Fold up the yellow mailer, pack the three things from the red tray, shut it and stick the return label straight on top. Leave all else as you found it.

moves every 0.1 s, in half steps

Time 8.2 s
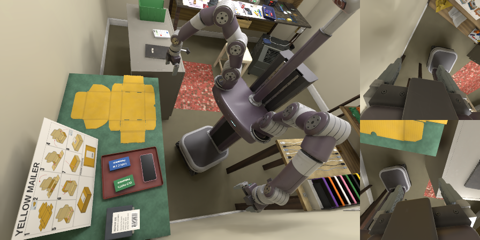C558 R530695462501600500454501589094e573585447 L622695267500600501454499589094e640585309

R503498501 L503498501
R503494501 L503494501
R502482499e500484500 L503482501e500484500
R500466500e500466500 L500466500e500466500
R501450502e502454499 L500452500e501454502
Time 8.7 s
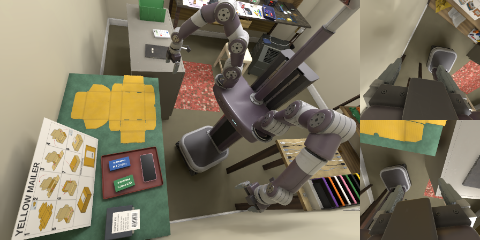C558 R530690462501600500454501589094e573582447 L621689267500600501454499589094e640582310

R503446501e506452499 L503446501e502452505
R503448501e504454498 L503448501e502454504
R503456501e500456500 L503456501e500456500
R501458502e498458501 L503458501e499458498
R500458500e498458501 L502458499e499458498
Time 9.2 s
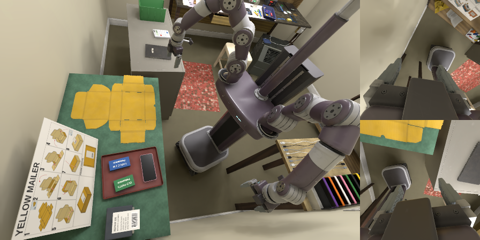C558 R530677462501600500454501589094e574570447 L622677267500600501454499589094e640570310

R502458499e498458501 L500458500e499458498
R503468501e495462502 L501468502e497462493
R503482501e495476502 L503482501e498476495
hold
hold
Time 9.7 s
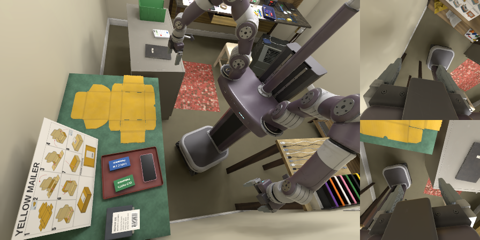C558 R530672462501600500454501589094e573562447 L622672267500600501454499589094e640563309

hold
hold
hold
B505497495
B514491486
B525484474
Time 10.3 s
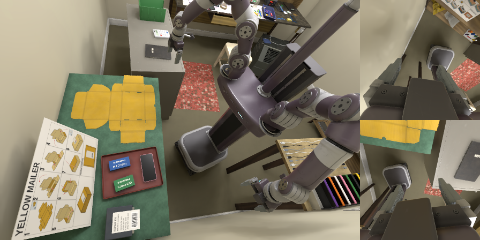C558 R529671465500600500457500590094e571562448 L616672268499600501456499590094e636563310

B536477462
B544471453
B550466447
B553464444
B553464443
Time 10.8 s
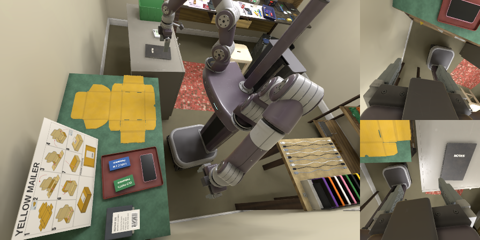C558 R513672491501600500474501596094e553562465 L561672281500600501473499596094e593563318

B550466447
B545470452
B537475460
B527482471
B517489482
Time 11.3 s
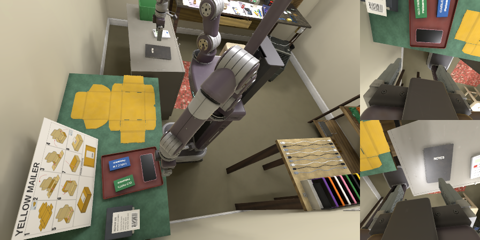C558 R504673514501600499488501599094e540562483 L521672299501600500488500599094e556562332

hold
hold
hold
hold
hold
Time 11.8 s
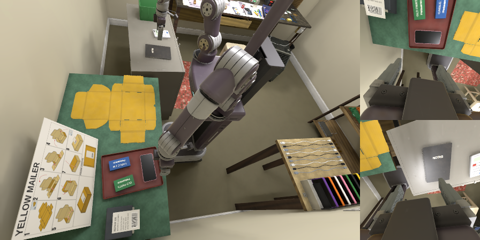C558 R505672514501600500489501599094e539562485 L521672299500600501488499599094e553563333

hold
hold
hold
hold
R474522472499500503489 L485520535
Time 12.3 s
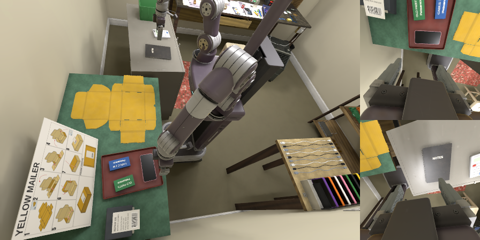C558 R504672514501600499489501599094e539562485 L521672299500600501488499599094e553563333

R446546445499500507478 L465540573
R432558432499500507500 L454550591
R431556431499500507489 L454548591501500502497
R433554431500500509500 L458548590
R437554430500500509489 L460548591
